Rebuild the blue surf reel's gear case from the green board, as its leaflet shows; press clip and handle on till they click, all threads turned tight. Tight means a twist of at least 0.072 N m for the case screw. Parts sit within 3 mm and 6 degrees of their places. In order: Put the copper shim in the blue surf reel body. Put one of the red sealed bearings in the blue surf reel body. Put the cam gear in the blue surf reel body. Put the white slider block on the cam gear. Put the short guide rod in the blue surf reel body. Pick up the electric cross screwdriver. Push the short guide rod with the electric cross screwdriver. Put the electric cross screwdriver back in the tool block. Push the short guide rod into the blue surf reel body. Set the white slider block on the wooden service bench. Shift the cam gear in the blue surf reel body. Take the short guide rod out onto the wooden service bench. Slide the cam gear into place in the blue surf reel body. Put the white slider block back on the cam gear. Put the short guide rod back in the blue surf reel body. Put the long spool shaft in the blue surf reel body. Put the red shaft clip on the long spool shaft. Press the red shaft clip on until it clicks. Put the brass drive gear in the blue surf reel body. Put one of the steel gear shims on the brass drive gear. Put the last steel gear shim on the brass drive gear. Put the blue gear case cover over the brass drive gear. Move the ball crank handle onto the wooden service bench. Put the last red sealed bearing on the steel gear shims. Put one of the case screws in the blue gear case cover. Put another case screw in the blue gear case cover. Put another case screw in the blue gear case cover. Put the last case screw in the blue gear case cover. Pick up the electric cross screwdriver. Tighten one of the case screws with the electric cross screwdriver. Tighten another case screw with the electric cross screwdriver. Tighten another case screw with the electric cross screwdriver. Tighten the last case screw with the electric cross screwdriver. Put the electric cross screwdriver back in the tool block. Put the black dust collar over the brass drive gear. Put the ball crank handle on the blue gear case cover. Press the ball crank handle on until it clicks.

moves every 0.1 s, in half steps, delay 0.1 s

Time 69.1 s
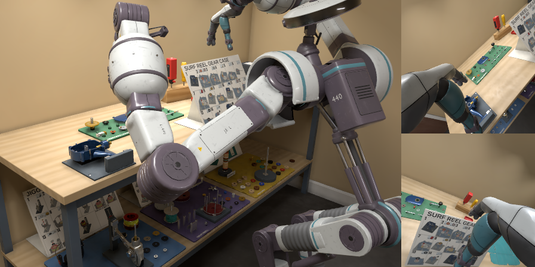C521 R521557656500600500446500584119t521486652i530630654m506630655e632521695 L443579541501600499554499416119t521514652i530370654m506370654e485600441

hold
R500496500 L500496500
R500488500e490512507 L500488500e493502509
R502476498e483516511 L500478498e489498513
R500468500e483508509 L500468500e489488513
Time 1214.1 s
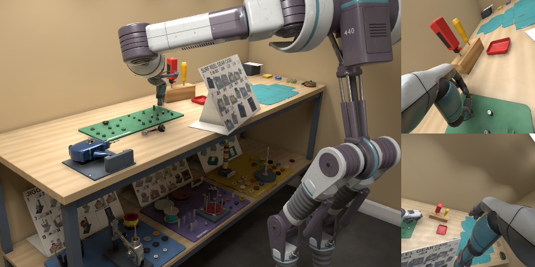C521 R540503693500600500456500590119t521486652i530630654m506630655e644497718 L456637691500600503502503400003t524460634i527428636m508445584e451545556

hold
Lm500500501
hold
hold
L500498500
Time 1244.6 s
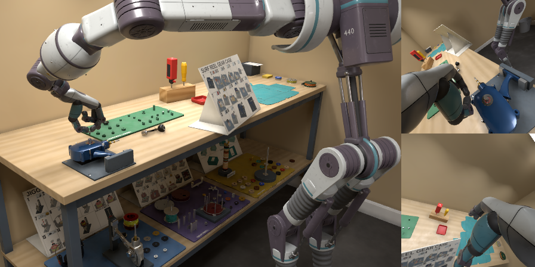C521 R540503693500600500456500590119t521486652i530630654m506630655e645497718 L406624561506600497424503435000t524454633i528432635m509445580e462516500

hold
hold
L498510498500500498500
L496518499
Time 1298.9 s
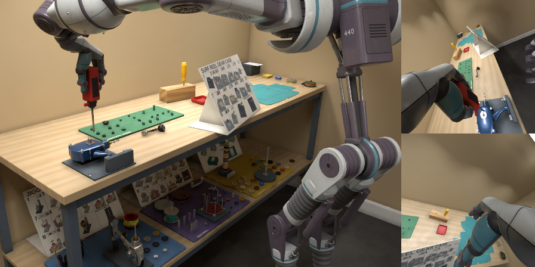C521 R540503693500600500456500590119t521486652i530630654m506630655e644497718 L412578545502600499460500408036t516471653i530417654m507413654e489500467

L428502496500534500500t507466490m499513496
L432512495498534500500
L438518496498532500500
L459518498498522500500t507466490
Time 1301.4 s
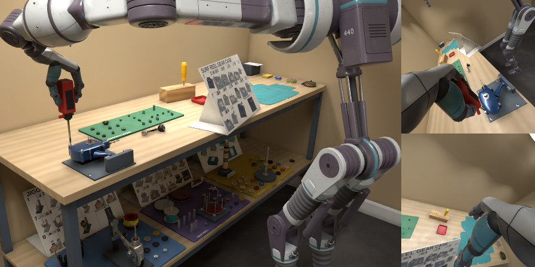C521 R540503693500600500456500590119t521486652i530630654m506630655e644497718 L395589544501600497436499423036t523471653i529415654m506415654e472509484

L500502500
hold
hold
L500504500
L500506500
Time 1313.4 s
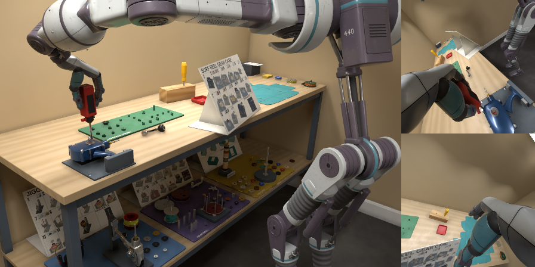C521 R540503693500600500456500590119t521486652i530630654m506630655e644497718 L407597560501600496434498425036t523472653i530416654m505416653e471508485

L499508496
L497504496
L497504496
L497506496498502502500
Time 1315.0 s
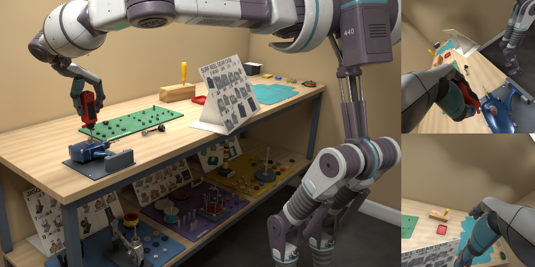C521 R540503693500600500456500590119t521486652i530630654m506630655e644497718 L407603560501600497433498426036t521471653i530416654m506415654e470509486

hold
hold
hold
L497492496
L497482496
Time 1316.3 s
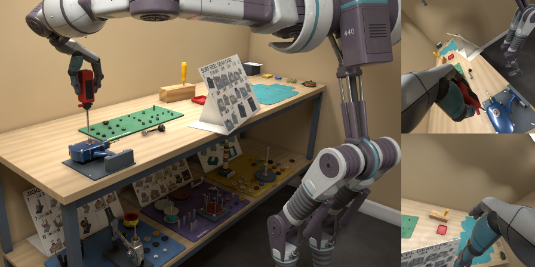C521 R540503693500600500456500590119t521486652i530630654m506630655e644497718 L407584559499600494435495424036t520471653i530416654m506414654e474505482

hold
hold
hold
L502512500504498499500
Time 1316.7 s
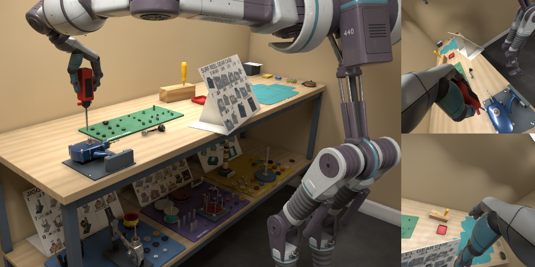C521 R540503693500600500456500590119t521486652i530630654m506630655e644497718 L406583559498600493436494424036t521471653i530416654m506415654e474505482

L502526500508498500500
L500528498
L500518500502500500500
L500512500
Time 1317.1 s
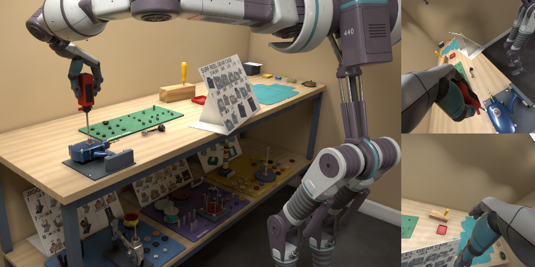C521 R540503693500600500456500590119t521486652i530630654m506630655e644497718 L407588559499600497436497423036t521471653i530416654m506415654e474505482

L500508500
L500504500
hold
hold
L500502500
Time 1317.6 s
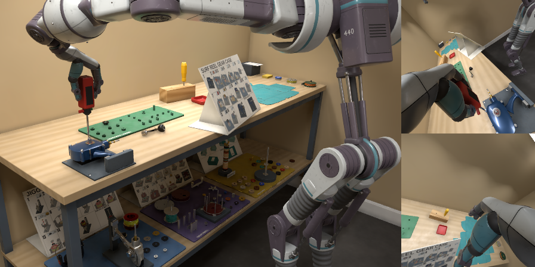C521 R540503693500600500456500590119t521486652i530630654m506630655e644497718 L407590560499600497436497423036t521471653i530416654m506415654e474506482

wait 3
L500506500
L500508500
L500510500
L500510498500502500500t506465489
L498510498
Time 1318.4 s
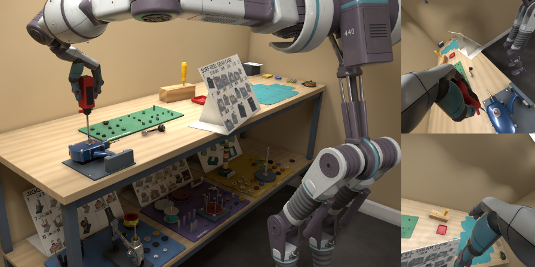C521 R540503693499600500456500590119t521486652i530630654m506630655e644497718 L407590560499600497436497423036t521471653i530416654m506415654e474506482

L498512500
hold
L498512498
hold
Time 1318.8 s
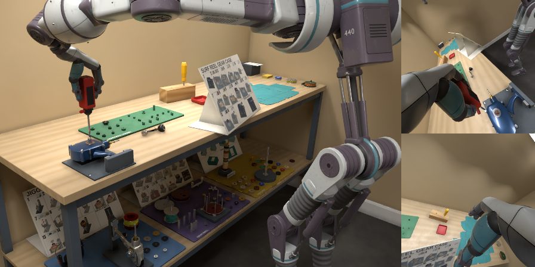C521 R540503693499600500456500590119t521486652i530630654m506630655e644497718 L407590560499600497436497423036t523471653i530415654m506415654e474506482

hold
L498512498500502500500
hold
hold
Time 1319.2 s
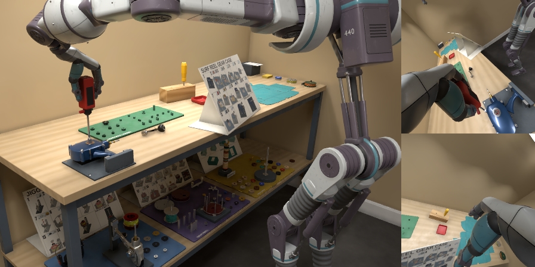C521 R540503693499600500456500590119t521486652i530630654m506630655e644497718 L407590560499600498435497424036t523471653i530415654m506415654e473506482

hold
hold
L498512500
Lt503465489
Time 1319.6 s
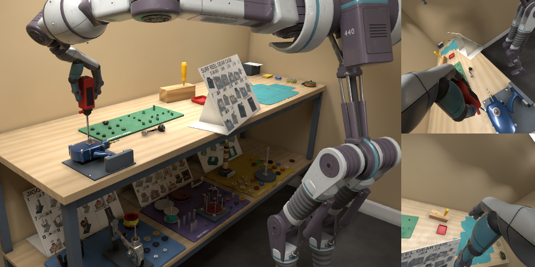C521 R540503693500600500456500590119t521486652i530630654m506630655e644497718 L407590560499600497435497424036t523471653i530415654m506415654e473506482

hold
L498512498498502500500
hold
hold
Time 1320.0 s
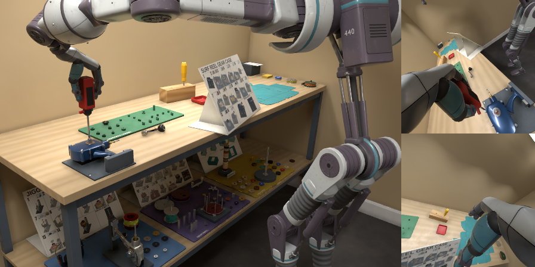C521 R540503693499600500456500590119t521486652i530630654m506630655e644497718 L407590560498600497435497424036t523471653i530415654m506415654e473506483

hold
L500512498
L498510498
L498512498500502500500
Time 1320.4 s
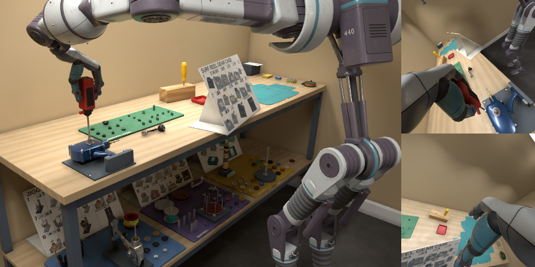C521 R540503693499600500456500590119t521486652i530630654m506630655e644497718 L407591560499600497435497424036t523471653i530415654m506415654e473506483

hold
hold
hold
hold
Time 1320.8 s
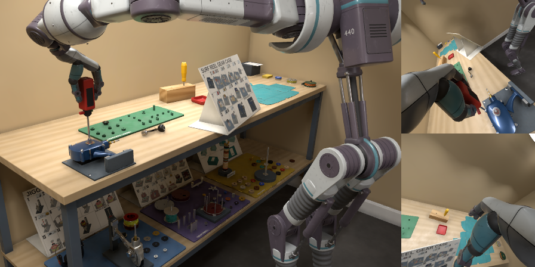C521 R540503693499600500456500590119t521486652i530630654m506630655e644497718 L407591560499600498434497425036t523471653i530415654m506416654e473506483

L500512498t501465489m500508498
hold
hold
L498500500500500500500t496465488m500505498
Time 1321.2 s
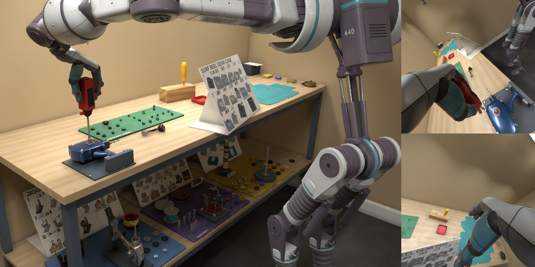C521 R540503693500600500456500590119t521486652i530630654m506630655e644497718 L407591560498600498435497424035t528472653i529415654m506418653e473506483

hold
Lt491465488m500503499
L502500500
Lt489466489i501524493
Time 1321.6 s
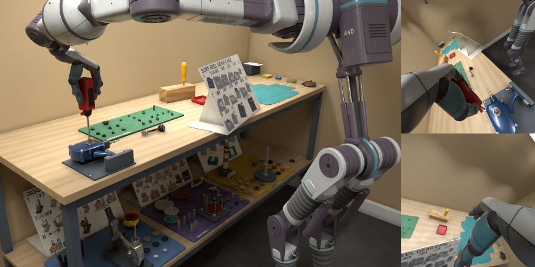C521 R540503693500600500456500590119t521486652i530630654m506630655e644497718 L406591560499600498436498423034t531471653i529414654m506419653e474506482

L502500500498502500500
L500496500498488500500t488466489m501504499
L500494500500474500500
L500492502500468500500t488466488
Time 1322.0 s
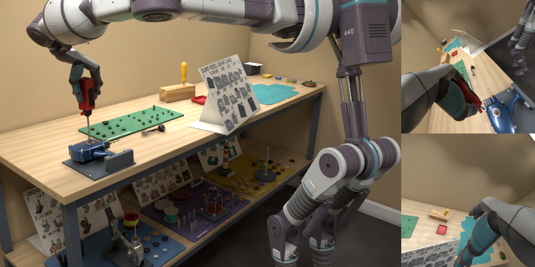C521 R540503693500600500456500590119t521486652i530630654m506630655e644497718 L406591560499600497443497418035t527471653i529414654m506417654e474505481

L500490502500468502500
L500488500500466502500t494467489m501509497
L500486500500468502500
L502480500500474502500
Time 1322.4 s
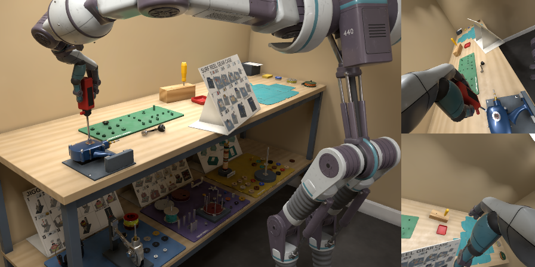C521 R540503693500600500456500590119t521486652i530630654m506630655e644497718 L406591560500600498467498406036t517470653i530415654m507413655e479502477

L502476500498482502500t504468490i499522493m500513496
L502468500500490500500
L500458498500500500500t508468490
L501460485500512500500
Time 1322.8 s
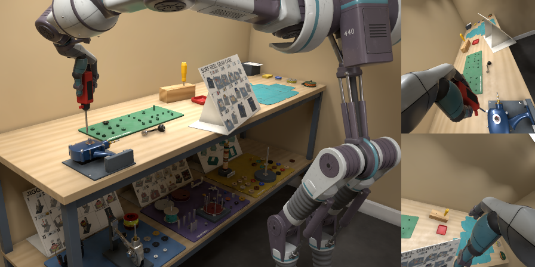C521 R540503693500600500456500590119t521486652i530630654m506630655e644497718 L407585560500600497478497403036t514470652i530416654m507412655e482498473

L502468469500520500500
L502476449500526500500t508467490
L504484434498530498500
L504494428498532498500
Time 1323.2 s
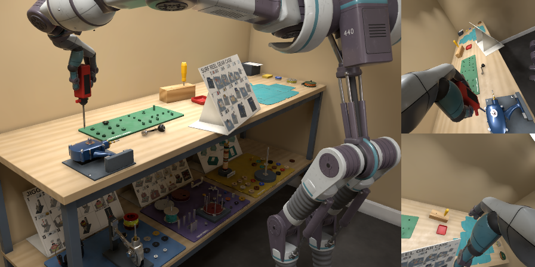C521 R540503693500600500456500590119t521486652i530630654m506630655e644497718 L407578550499600497460497408036t516470653i530416654m507413655e485498471

L503502428498534498500
L503510432498534498500t507467489m499512496
L503518440498530498500
L503520461498522498500
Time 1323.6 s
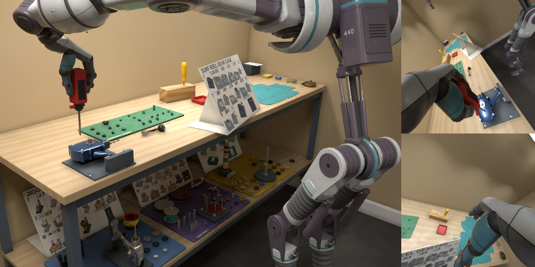C521 R540503693500600500456500590119t521486652i530630654m506630655e644497718 L408579537498600498441497419036t518471653i530416654m506413655e485499471

L501516482498514498500t507466489
L501510494
L500504498498502500500
hold
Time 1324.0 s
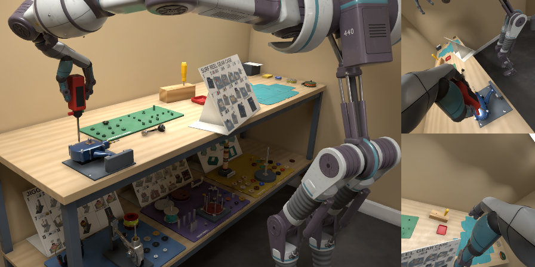C521 R540503693500600500456500590119t521486652i530630654m506630655e644497718 L408583533499600497434497425036t520471653i529415654m506414654e484500472

hold
hold
hold
L502500500
L506514499498498500500
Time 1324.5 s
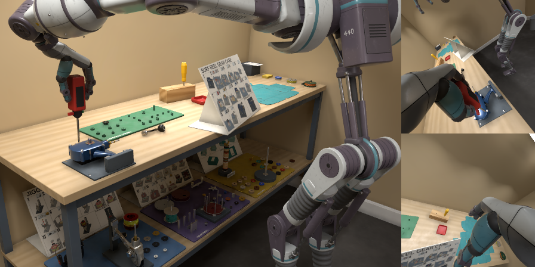C521 R540503693500600500456500590119t521486652i530630654m506630655e644497718 L408583532499600497434497425036t520471653i529415654m506414654e484500472

L508526498498496498500
L506526501t507466489
L502518502
L500512500
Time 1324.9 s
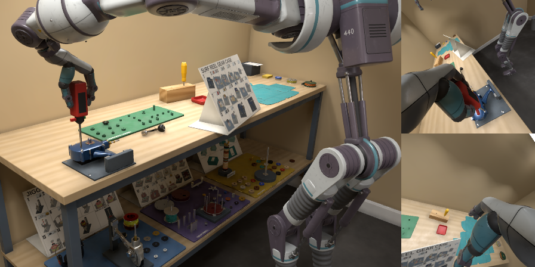C521 R540503693500600500456500590119t521486652i530630654m506630655e644497718 L409588532500600496435497424036t521471653i529415654m506415654e483501472

L500508500
L500504500
hold
hold
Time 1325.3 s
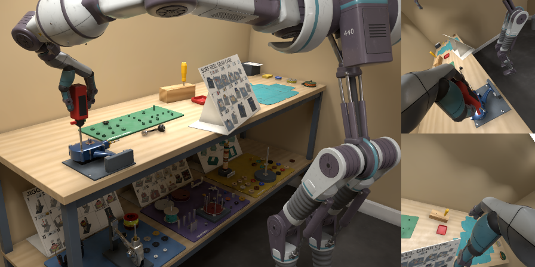C521 R540503693500600500456500590119t521486652i530630654m506630655e644497718 L409590532500600496435497424036t522471653i529415654m506415654e483501472

L502500500
L502502500
hold
hold
L500498500
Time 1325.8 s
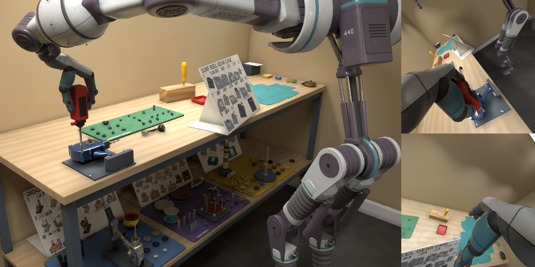C521 R540503693500600500456500590119t521486652i530630654m506630655e644497718 L409591532500600496435496424036t522471653i529415654m506415654e483501472

hold
Lt503466489
hold
L500500500
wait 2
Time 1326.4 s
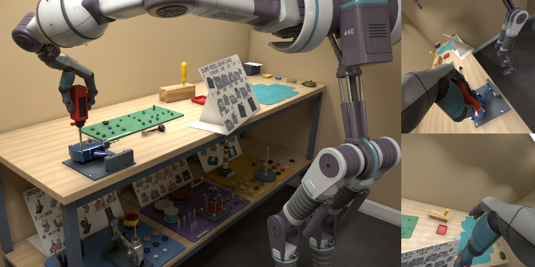C521 R540503693500600500456500590119t521486652i530630654m506630655e644497718 L409591532500600496435497424036t521471653i529415654m506415654e483501472

hold
L502490500
L502482500
L500474500
L500472502
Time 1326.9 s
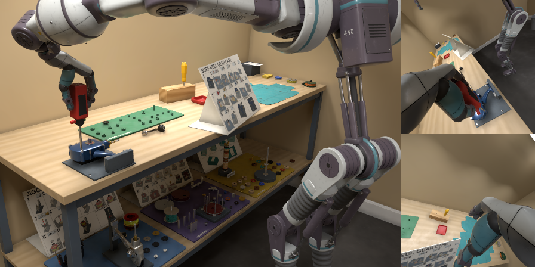C521 R540503693500600500456500590119t521486652i530630654m506630655e644497718 L409588532500600496435497424036t521471653i529415654m506415654e483500472

L500472502
L502474500
L500482500
hold
